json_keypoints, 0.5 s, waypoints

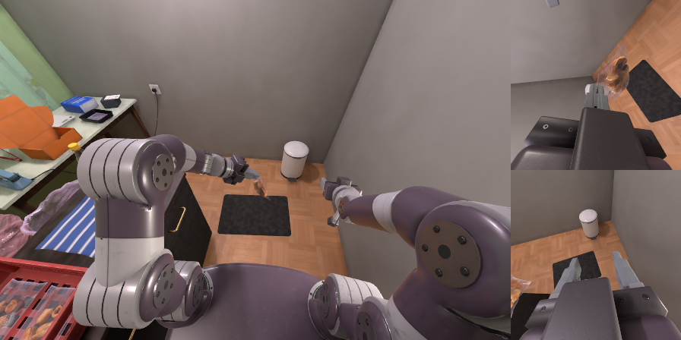R 419 -244 1013, 81 -13 -57, -13 -99 3, 62. L 446 47 1001, 37 -69 -62, -33 53 -78, 2. Base. Head 5 48. Camera 19 7 1505, 67 6 -74, 9 -100 0
{"right": {"points": [321.7, -228.2, 1081.8, 424.4, -202.9, 1011.8, 413.5, -284.2, 1014.7]}, "left": {"points": [401.8, 130.2, 1075.4, 442.2, 53.0, 992.1, 449.3, 41.5, 1009.1]}, "base": [0.0, 0.0, 0.000], "head": [0.087, 0.838]}

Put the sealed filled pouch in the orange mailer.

{"right": {"points": [321.5, -228.0, 1082.4, 424.0, -202.5, 1012.1, 413.2, -283.9, 1014.9]}, "left": {"points": [401.5, 130.4, 1075.8, 441.4, 54.0, 991.5, 449.3, 41.2, 1010.2]}, "base": [11.7, 0.0, 0.000]}
